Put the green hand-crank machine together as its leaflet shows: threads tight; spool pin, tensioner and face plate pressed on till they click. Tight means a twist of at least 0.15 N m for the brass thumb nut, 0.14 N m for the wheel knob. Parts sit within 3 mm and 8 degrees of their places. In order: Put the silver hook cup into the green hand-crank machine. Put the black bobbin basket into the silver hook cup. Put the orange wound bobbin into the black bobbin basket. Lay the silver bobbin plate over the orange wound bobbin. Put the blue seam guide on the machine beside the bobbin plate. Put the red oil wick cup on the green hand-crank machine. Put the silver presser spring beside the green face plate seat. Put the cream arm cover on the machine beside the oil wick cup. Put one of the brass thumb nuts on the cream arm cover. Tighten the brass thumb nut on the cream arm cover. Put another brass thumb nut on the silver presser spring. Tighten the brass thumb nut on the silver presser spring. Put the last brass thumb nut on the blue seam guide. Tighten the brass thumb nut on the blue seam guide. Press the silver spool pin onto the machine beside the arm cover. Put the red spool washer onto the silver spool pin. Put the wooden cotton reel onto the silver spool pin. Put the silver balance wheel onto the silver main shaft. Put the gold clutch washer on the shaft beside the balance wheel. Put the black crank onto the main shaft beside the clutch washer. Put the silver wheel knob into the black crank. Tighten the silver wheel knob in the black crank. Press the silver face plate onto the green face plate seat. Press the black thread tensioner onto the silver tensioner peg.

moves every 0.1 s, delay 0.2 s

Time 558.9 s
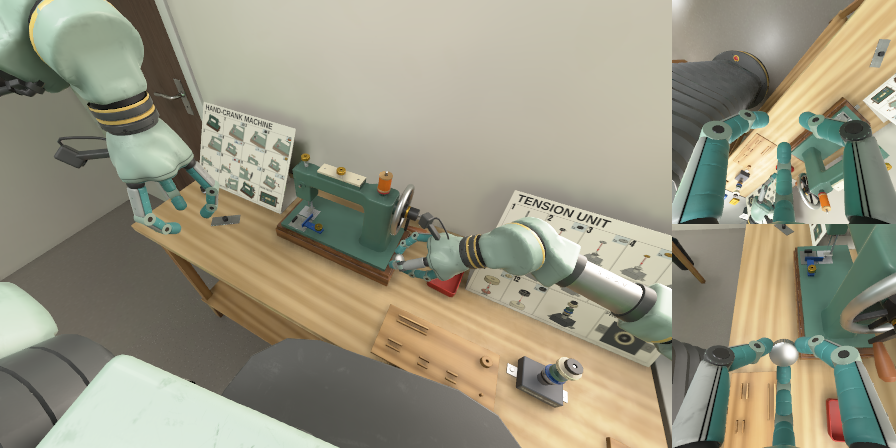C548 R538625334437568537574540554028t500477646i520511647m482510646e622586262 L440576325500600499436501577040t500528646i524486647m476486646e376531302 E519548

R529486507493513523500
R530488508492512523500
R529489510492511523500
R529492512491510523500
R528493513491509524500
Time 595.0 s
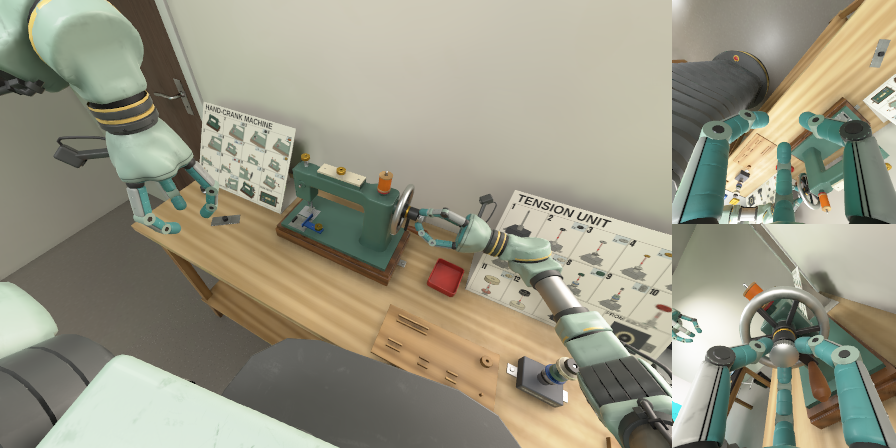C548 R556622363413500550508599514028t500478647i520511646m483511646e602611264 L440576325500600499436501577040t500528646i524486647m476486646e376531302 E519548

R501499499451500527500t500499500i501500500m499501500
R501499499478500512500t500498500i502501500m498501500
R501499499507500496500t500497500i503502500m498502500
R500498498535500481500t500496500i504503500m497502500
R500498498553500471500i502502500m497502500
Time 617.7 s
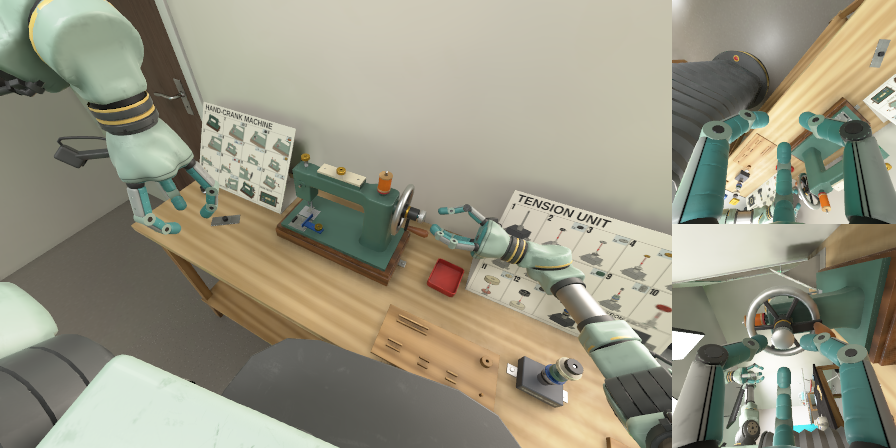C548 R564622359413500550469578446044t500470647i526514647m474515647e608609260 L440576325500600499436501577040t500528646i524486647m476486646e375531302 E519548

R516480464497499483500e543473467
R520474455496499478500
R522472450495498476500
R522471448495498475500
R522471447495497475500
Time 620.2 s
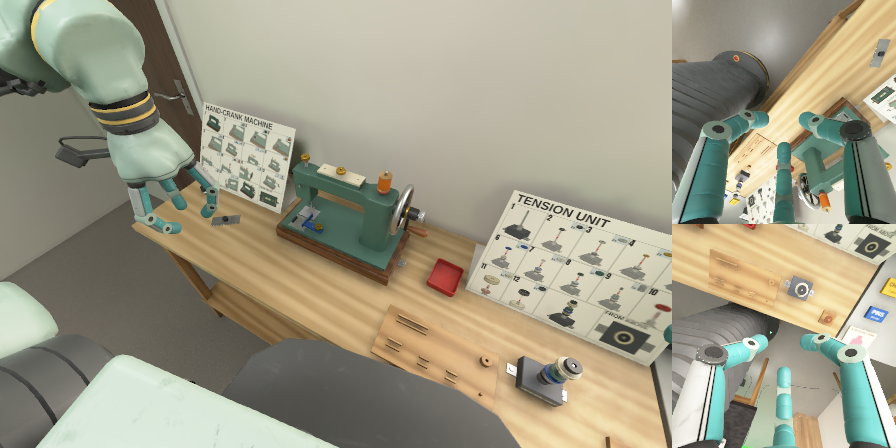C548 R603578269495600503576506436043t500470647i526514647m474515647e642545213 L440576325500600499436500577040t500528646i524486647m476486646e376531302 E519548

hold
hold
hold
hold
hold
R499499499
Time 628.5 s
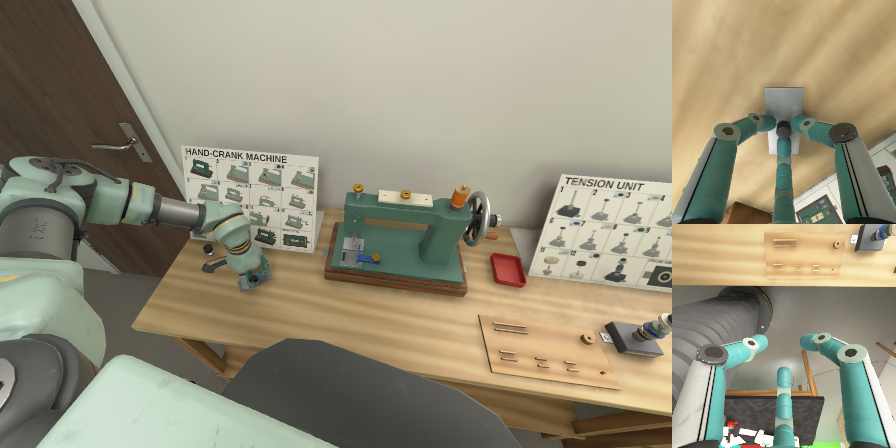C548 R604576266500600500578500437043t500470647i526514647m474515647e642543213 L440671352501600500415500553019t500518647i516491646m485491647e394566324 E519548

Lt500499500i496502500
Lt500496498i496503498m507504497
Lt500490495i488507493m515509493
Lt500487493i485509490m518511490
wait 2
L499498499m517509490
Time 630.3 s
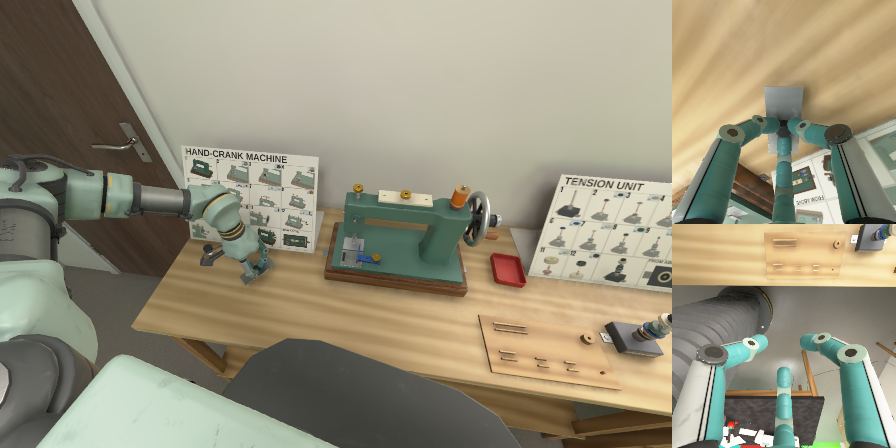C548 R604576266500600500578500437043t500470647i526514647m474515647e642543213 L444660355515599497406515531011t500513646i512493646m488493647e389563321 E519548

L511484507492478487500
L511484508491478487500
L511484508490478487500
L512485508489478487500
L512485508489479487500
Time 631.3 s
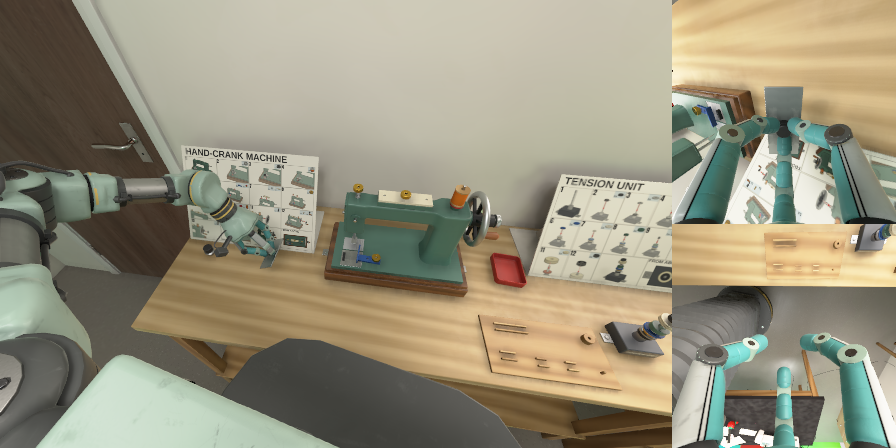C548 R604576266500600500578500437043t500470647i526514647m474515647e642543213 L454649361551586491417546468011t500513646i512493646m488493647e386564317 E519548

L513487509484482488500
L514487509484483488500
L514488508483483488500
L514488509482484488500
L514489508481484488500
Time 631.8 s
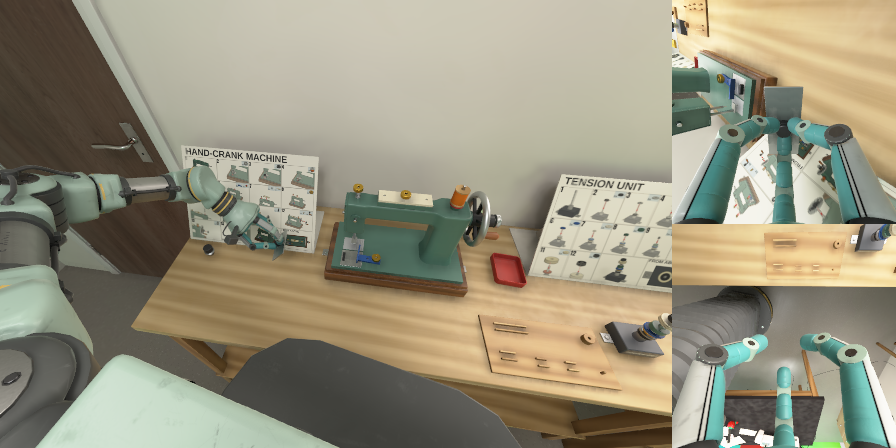C548 R604576266500600500578500437043t500470647i526514647m474515647e642543213 L460644365566574489436547439011t500513646i512493646m488494647e387567318 E519548

L514489509481485488500i481512487m523511485
L515489508481486488500
L514489509480486488500
L515489508479487488500
L515489509479488489500
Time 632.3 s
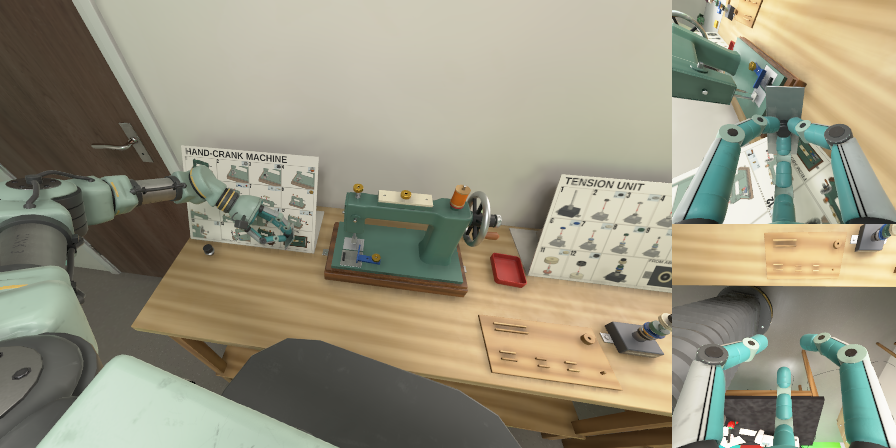C548 R604576266500600500578500437043t500470647i526514647m474515647e642543212 L466639368579560486458537417011t500513646i513493646m488493646e390571320 E519548

L515489508478489489500i480511487m521513486
L516490508478489489500
L516490508477490489500
L516490508477491489500
L516490507477492489500
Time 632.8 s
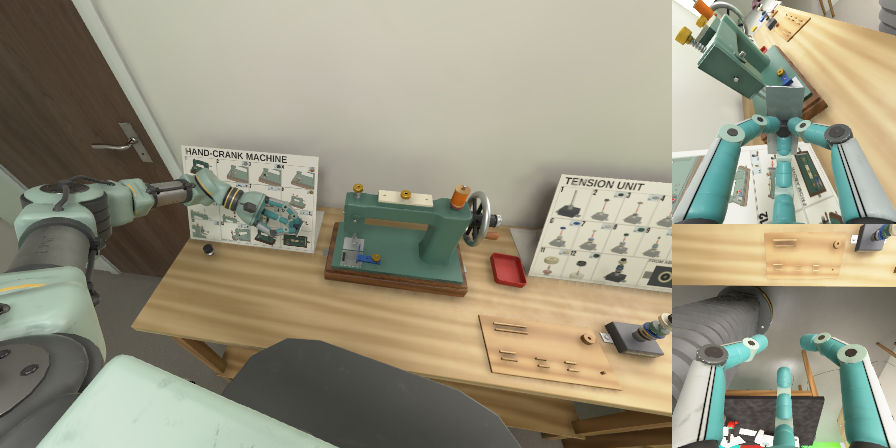C548 R604576266500600500578500437043t500470647i526514647m474515647e642543212 L472636372589543484476514404011t500513646i513493646m488493646e396576323 E519548

L516491507477492489500
L517491507477493489500
L517492506476494489500
L518492506476495489500
L519492506476496489500
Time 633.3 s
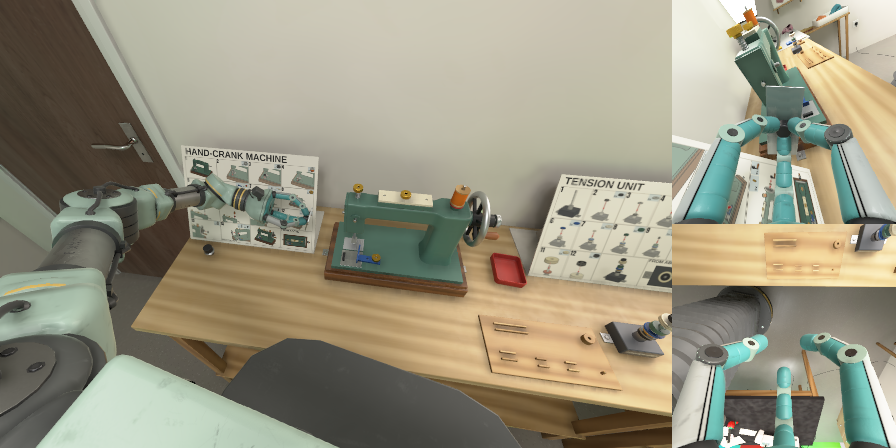C548 R604576266500600500578500437043t500470647i526514647m474515647e642543212 L479632375595525484487485402011t500513646i513493646m488493646e403581326 E519548

L520492505476497489500
L521492504478498490500
L521494502483499492500
L521495500488499495500
L517497499
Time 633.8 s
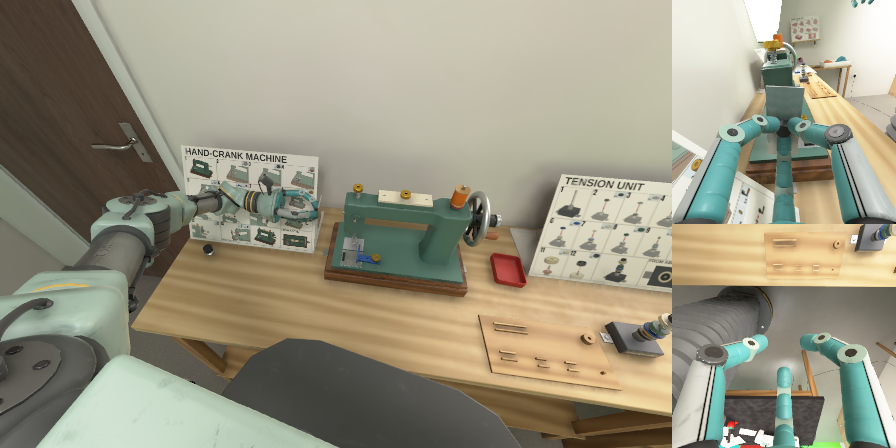C548 R604576266500600500578500437043t500470647i526514647m474515647e642543212 L486629377598506483487457411011t500513646i513493646m488493646e413588328 E519548

L511497498i479510487
L506498498
hold
hold
hold
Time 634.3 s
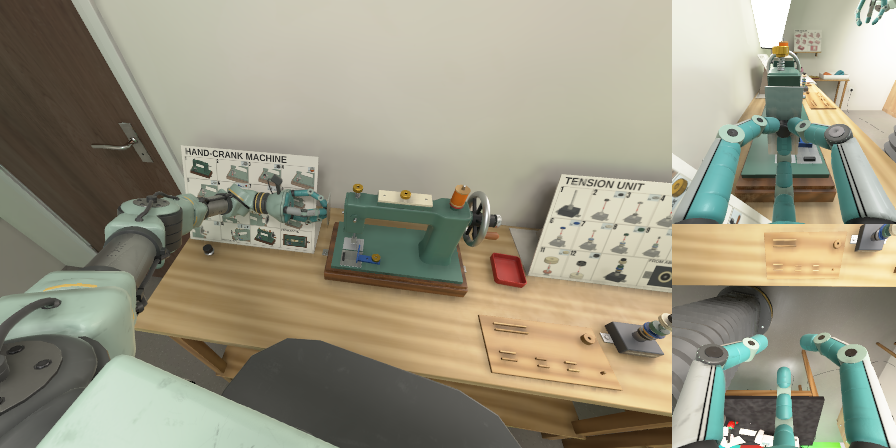C548 R604576266500600500578500437043t500470647i526514647m474515647e642543212 L492628378599502483486450414011t500513646i512493646m488493646e417590329 E519548

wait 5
L502498498500500499500
L504498497
L506498497499500499500
L507498497
L508498497
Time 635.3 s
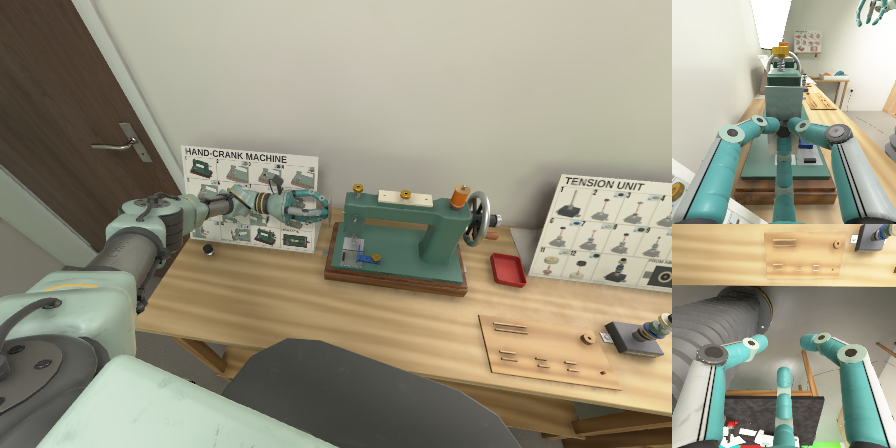C548 R604576266500600500578500437043t500470647i526514647m474515647e642543212 L493628377599501483486450415011t500513646i512493646m488493646e417590329 E519548

L508498497
L508498497500500499500
L507498497
L507498497499500499500i480512487m522512486
L508498497
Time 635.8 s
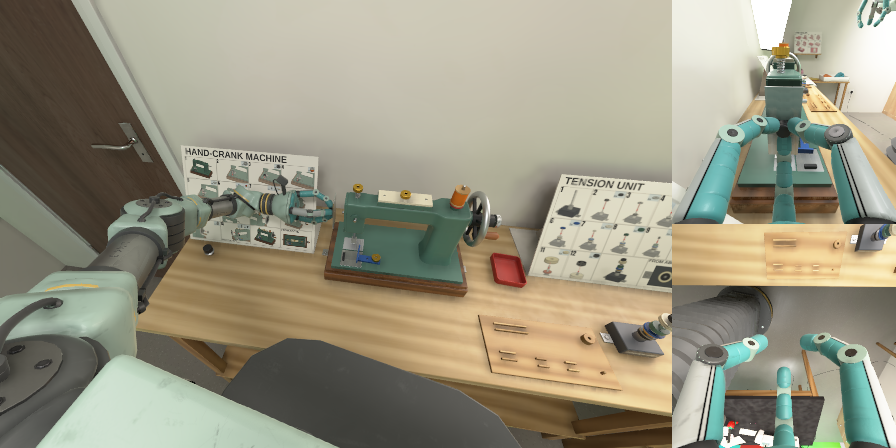C548 R604576266500600500578500437043t500470647i526514647m474515647e642543212 L496628377599500483486449415011t500513646i512493646m488493646e418590329 E519548

L508498497
L508498497
L507498497
L507498497
L507498497500500499500
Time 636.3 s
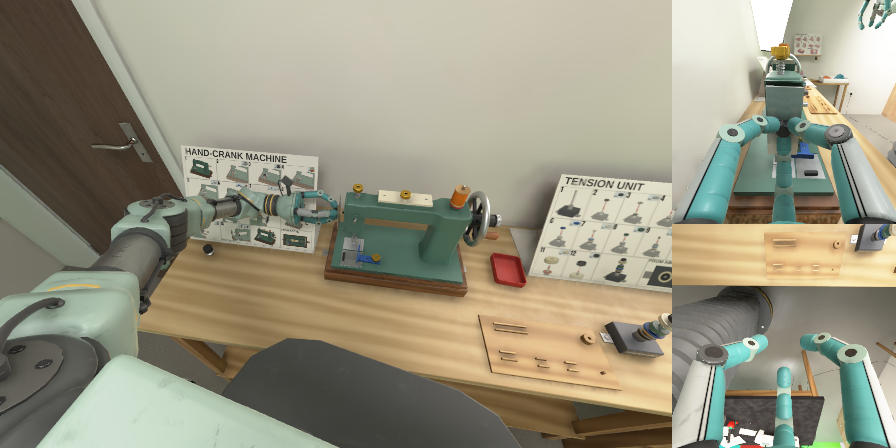C548 R604576266500600500578500437043t500470647i526514647m474515647e642543212 L499628376599500483485449415011t500513646i512493646m488493646e419591330 E519548

L507498497
L508498497
L508498497
L508498497
L507498497
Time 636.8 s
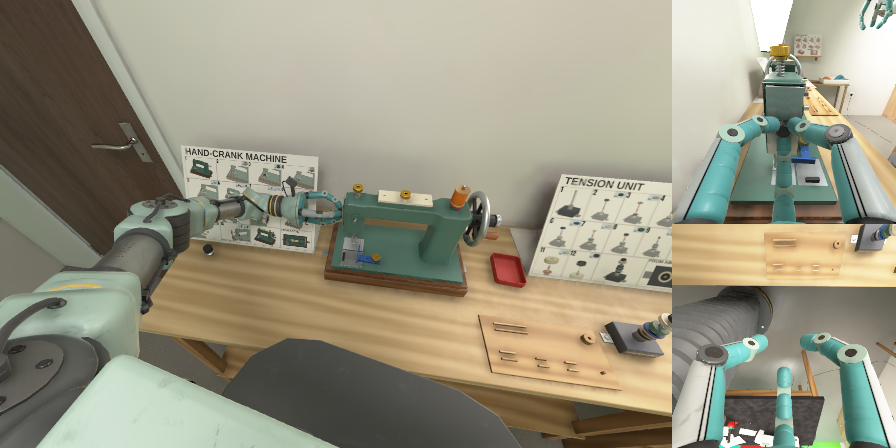C548 R604576266500600500578500437043t500470647i526514647m474515647e642543212 L502628375599499483485449416011t500513646i512493646m488493646e420592330 E519548

L509498497
L511498497
L513498496
L515497496
L517497495
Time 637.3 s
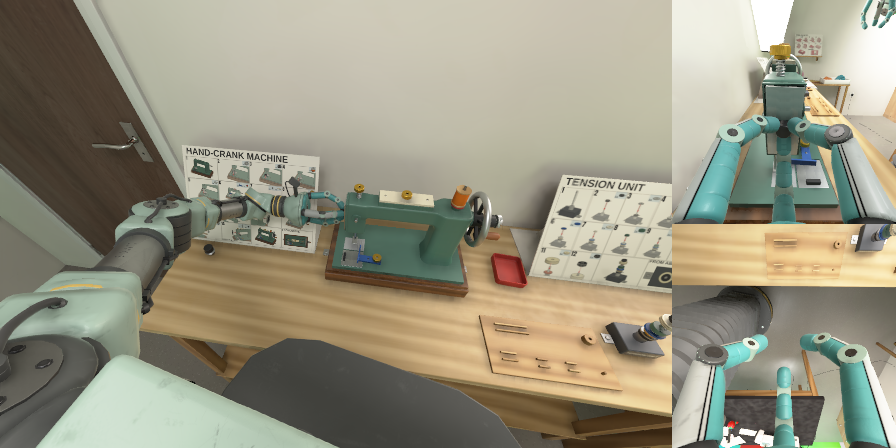C548 R604576266500600500578500437043t500470647i526514647m474515647e642543212 L504628375599499484485449415011t500513646i513493646m488493646e421592330 E519548

L519497495
L519497495
hold
L502497498 B500500500
hold
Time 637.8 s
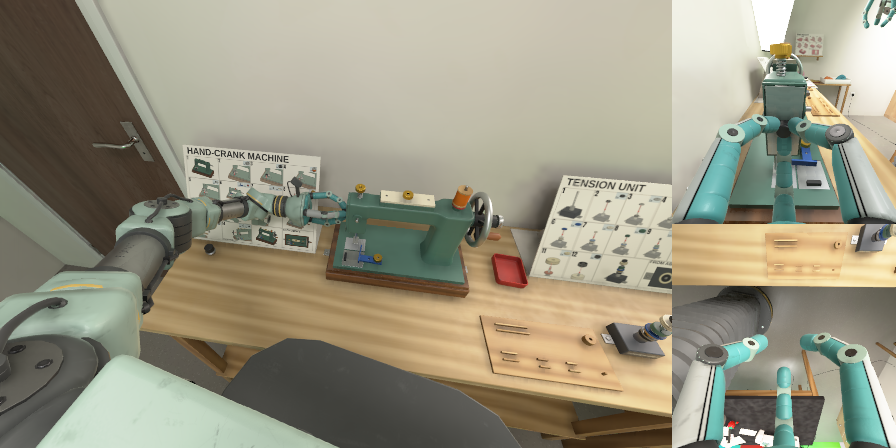C548 R605576266500600500578500437043t500470647i526514647m474515647e643543212 L505628375599499484486448415011t500514646i513493646m489494646e422592330 E519548

hold
L503498497500500500500
hold
hold
L500498498
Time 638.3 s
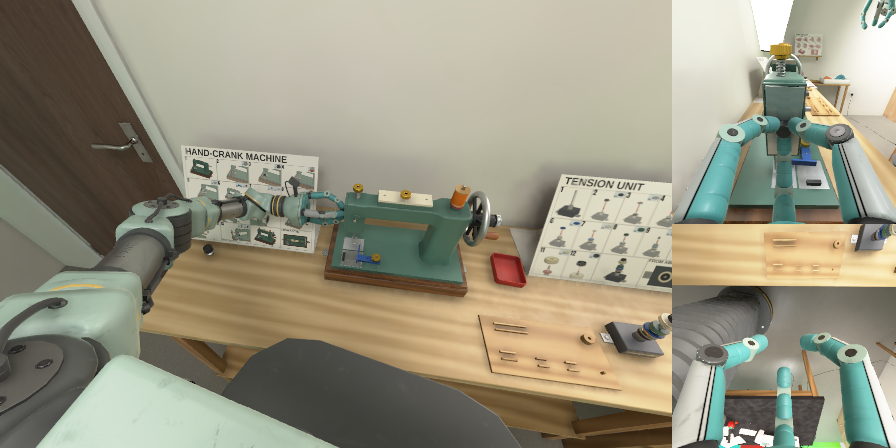C548 R604576266500600500578500437043t500470647i526514647m474515647e642543212 L503628376599499484486449416011t500514646i513493646m488493646e421592330 E519548

hold
hold
hold
Lt500484492i480511487m522513485
hold
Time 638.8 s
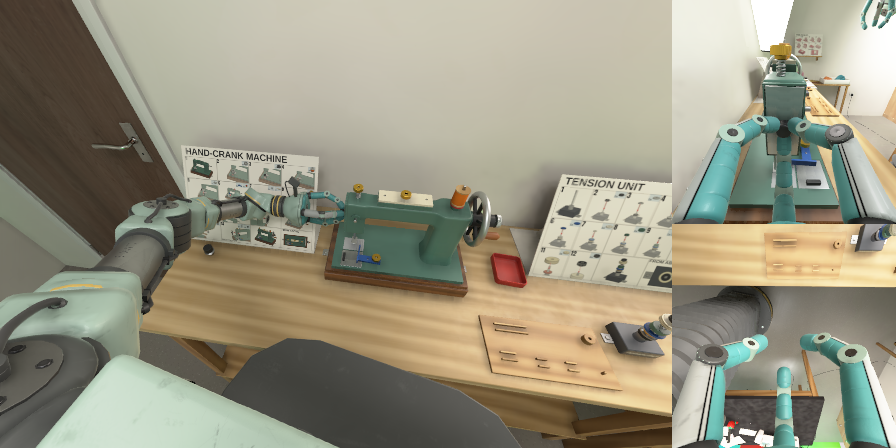C548 R604576266500600500578500437043t500470647i526514647m474515647e642543212 L503628375599499484485448416011t500514646i513493646m488493646e420592330 E519548

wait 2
Lt500489495i486508492m516509491
Lt500497499i496503498m505503498
Lt500501500i501500500m499500500
Lt500502500i502499500m498499500
Lt500503499i502499499m497499499
Lt500504500i503498500m497498500
Lt500503500
Li501499500m498499500
Lm498499500
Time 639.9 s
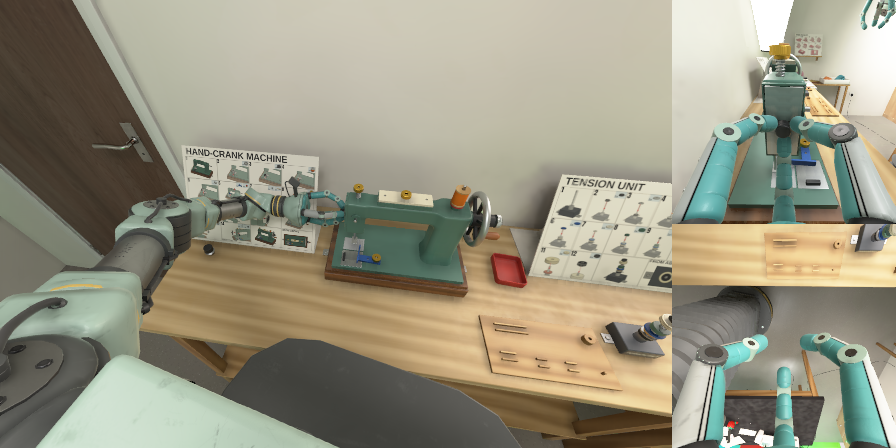C548 R604576266500600500578500437043t500470647i526514647m474515647e642543212 L503628375599499483485448416019t500518646i516491646m485492646e420592330 E519548

L499498499m498499500
L495498499t500505500i504498500m495497500
L486498500501501500500t500508500i507496500m493496500
L476498502i506496501
L473498503502500500500t500504501
L475498502
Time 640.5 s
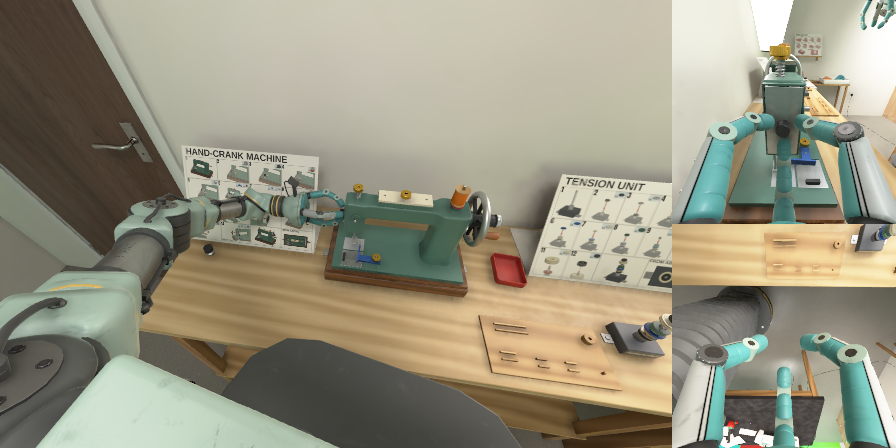C548 R604576266500600500578500437043t500470647i526514647m474515647e641543212 L502628375599499483485449416030t500524646i520489646m480488646e420592330 E519548

L483498501t500501500i501499500
hold
L496499499
hold
hold
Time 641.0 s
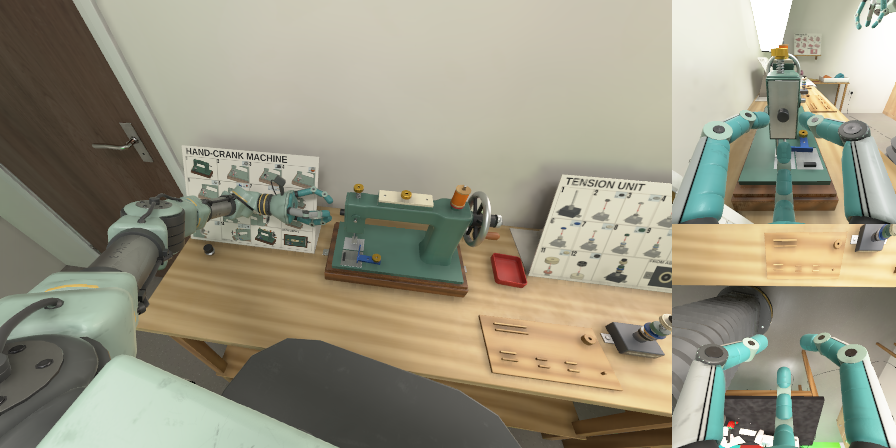C548 R604576266500600500578500437043t500470647i526514647m474515647e642543212 L494628377599499483485450415039t500528646i524486647m476486646e418591329 E519548

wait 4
L500498498
L501497498
hold
hold
hold
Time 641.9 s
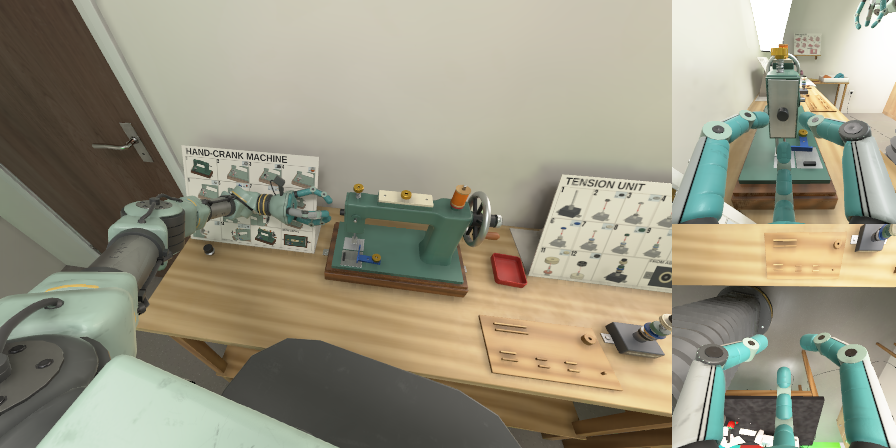C548 R604576266500600500578500437043t500470647i526514647m474515647e642543212 L494628377599499483485450415039t500528646i524486647m476486646e418591329 E519548

L499498498
L497496497502500501500
L494493494505501503500
L489488489510501507500
L485483484514501510500
L481479479518502513500
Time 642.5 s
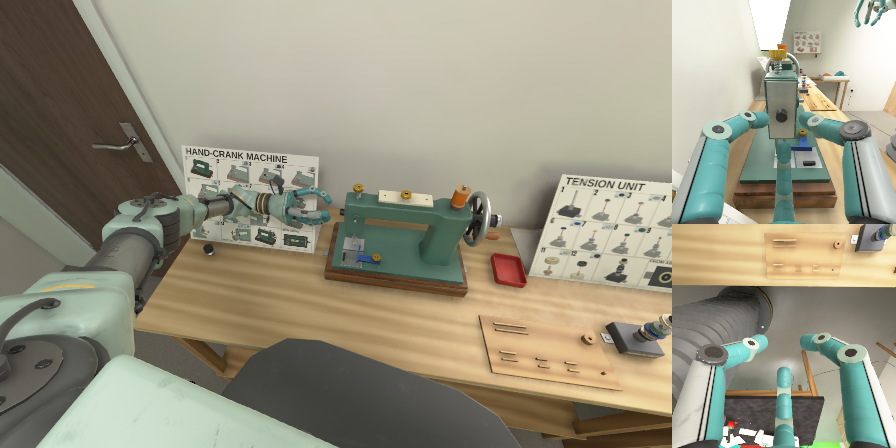C548 R604576266500600500578500437043t500470647i526514647m474515647e641543212 L493627376599501483486452413039t500528646i524486647m476486646e416590329 E519548

L479476477520502515500
L478475476521504516500
L478475477521504516500
L479475477521506516500
L479475477520506516500
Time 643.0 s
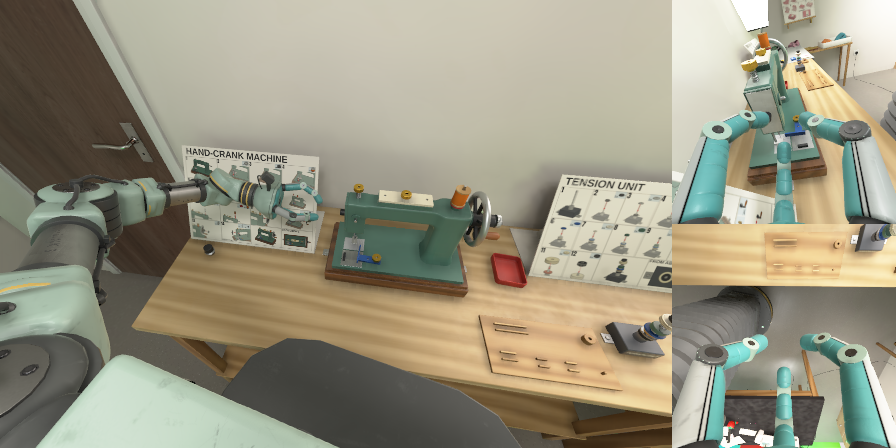C548 R604576266500600500578500437043t500470647i526514647m474515647e642543212 L486620369596523483490473404039t500528646i524486647m476486646e399577325 E519548

L479475477520508516500
L479475477519508516500
L479475476519509516500
L479475477519510516500
L479475476518511516500
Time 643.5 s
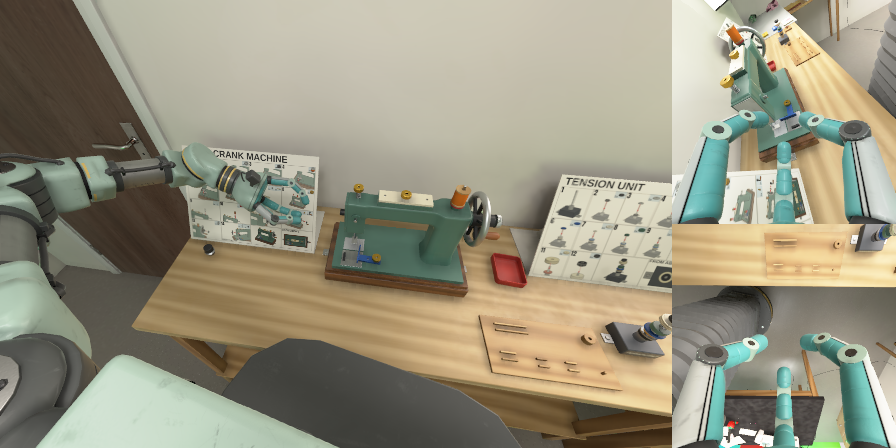C548 R604576266500600500578500437043t500470647i526514647m474515647e642543213 L477612360587547485484497401039t500528646i524486646m476486646e386562317 E519548

Re500500502 L479475477517512516500e486475484
Re500500502 L480476477516512516500e489470486
L480476478516513516500e492467488
L480477478515513516500e493464487
L480476477515514517500e494470488
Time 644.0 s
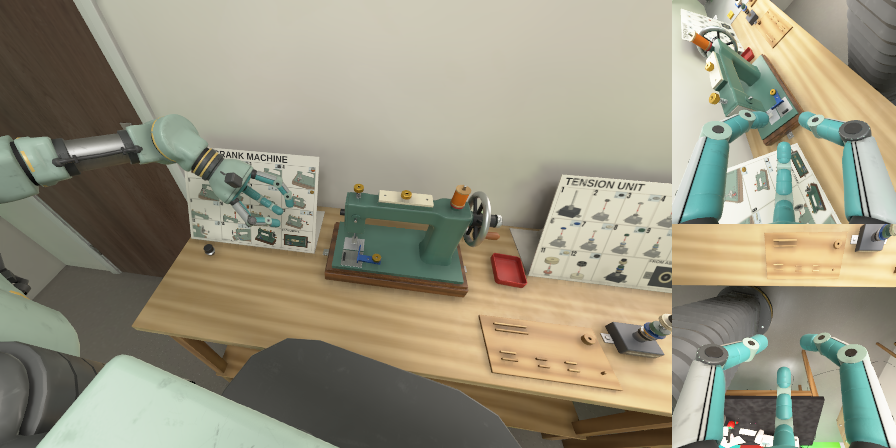C548 R604576266500600500578500437043t500470647i526514647m474515647e642543213 L469603352573567487469516406039t500528646i524486646m476486646e378552310 E519548

L480476477514515517500
L480475477514515517500
L480476477513516517500
L479476477512516518500
L480476477511517518500
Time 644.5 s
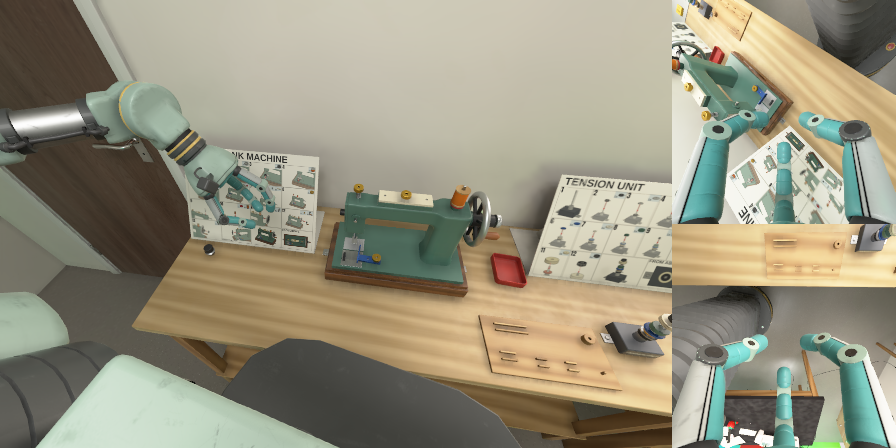C548 R604576266500600500578500437043t500470647i526514647m474515647e642543213 L460595344554584490447525419039t500528646i524486646m476486646e375542305 E519548

L480476477510517518500
L480477477509518518500
L480477476508518518500
L480477476507518518500
L480476477507518518500
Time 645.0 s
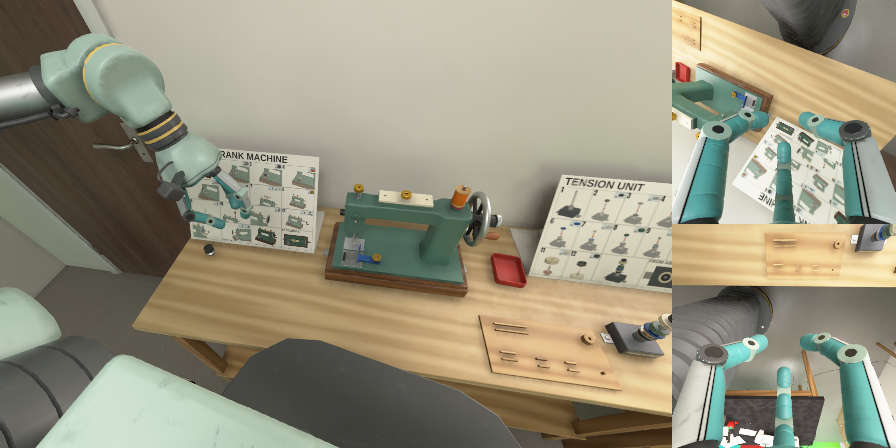C548 R604576266500600500578500437043t500470647i526514647m474515647e642543213 L452587335531595494425521437039t500528646i524486646m476486646e374538302 E519548

L480477477506518518500
L481478479505517517500e507485503
L485482482503514515500
L489487486502510511500
L493492491501506507500
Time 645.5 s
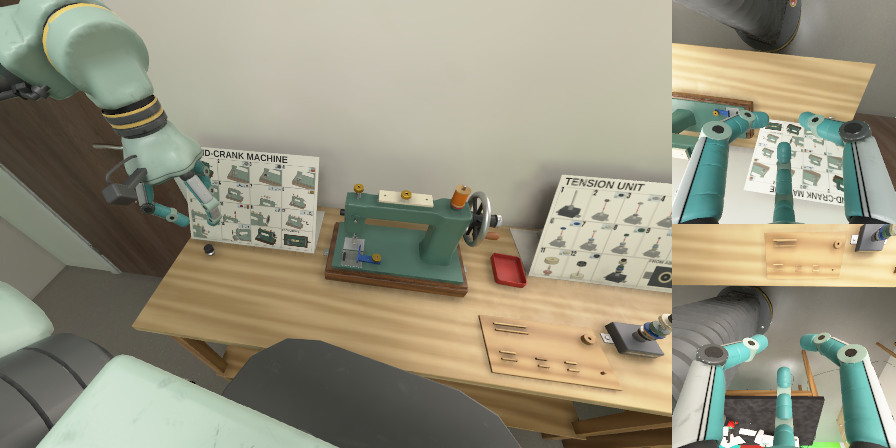C548 R604576266500600500578500437043t500470647i526514647m474515647e642543213 L443578327507600499409506458039t500528646i524486646m476486646e375531301 E519548

L496495495
hold
hold
hold
hold
hold
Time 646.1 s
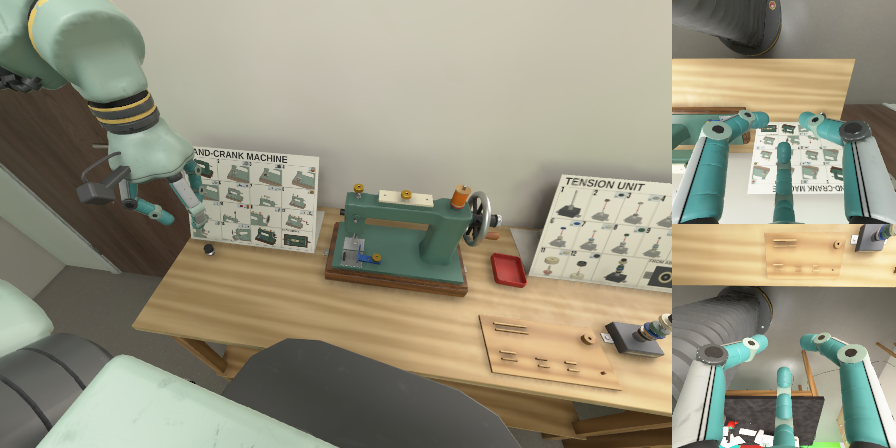C548 R604576266500600500578500437043t500470647i526514647m474515647e642543213 L441576325499600500406499465039t500528646i524486646m476486646e376529302 E519548

hold
L500500499
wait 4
B500503500
B499509499
B497516499
B495524500
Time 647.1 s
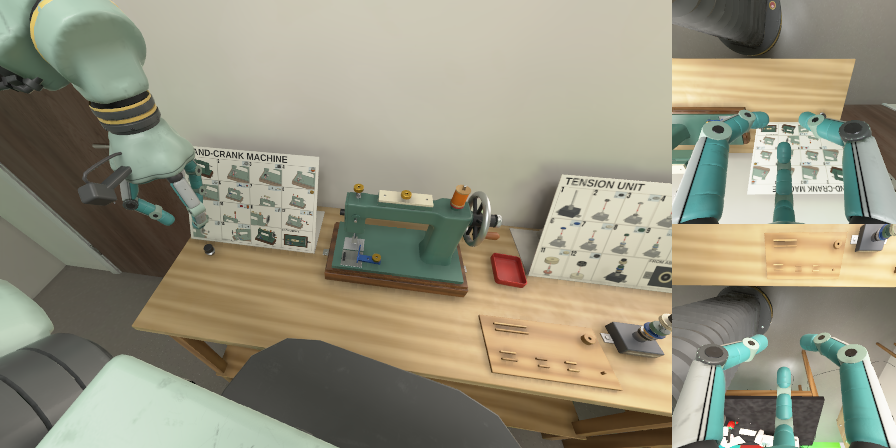C548 R604576266500600500578500437043t500470647i526514647m474515647e641543213 L441576325499600500406499465039t500528646i524486646m476486646e376529302 E519548

B494531500
B494538500
B493543500
B491549500
B490554499
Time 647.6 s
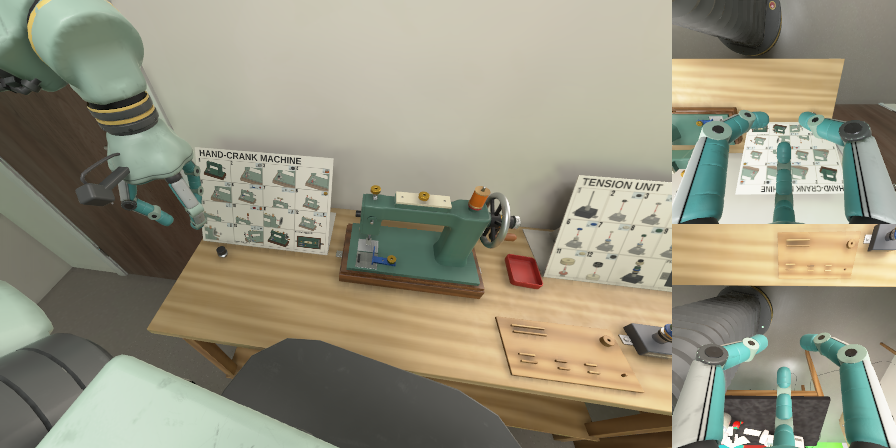C548 R603576266500600500578500437043t500470647i526514647m474515647e641543214 L440576325499600500406499465039t500528646i524486646m476486646e375529302 E519548

B490558499
L497499499 B490562499
B489565500
B488568499
B488569499
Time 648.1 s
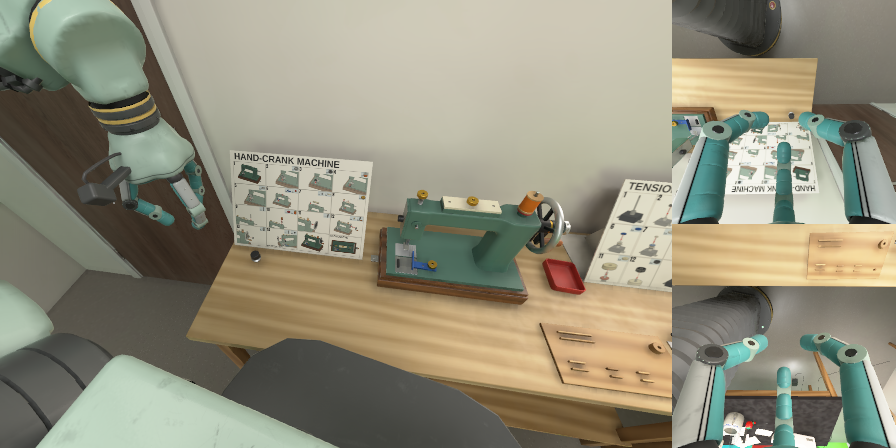C548 R604576266499600500578500437043t500470647i526514647m474515647e641543213 L441576325499600500406499465039t500528646i524486646m476486646e375529302 E519548

B488570499
B487570500
B487569500
B488568499
B489566499
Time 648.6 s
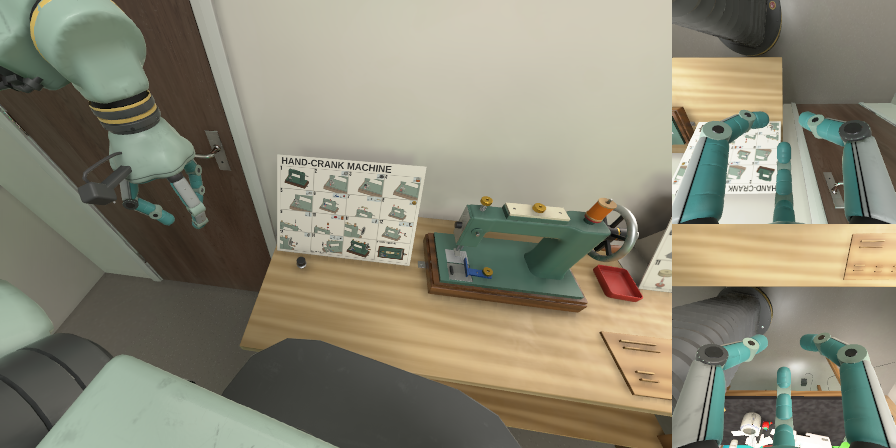C548 R604576266500600500578500437043t500470647i526514647m474515647e642543213 L441576325499600500406499465039t500528646i524486646m476486646e376529302 E519548

B490562499
B490558500
B491554500
B491549500
B492543499
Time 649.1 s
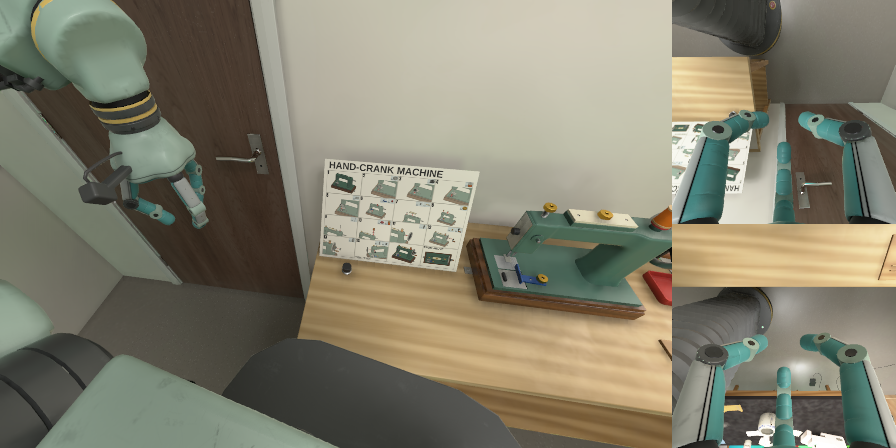C548 R604576266500600500578500437043t500470647i526514647m474515647e643543213 L441576325500600500406499465039t500528646i524486646m476486646e377529302 E519548

B493537499
B495531500
B496524500
B497517500
B498509500
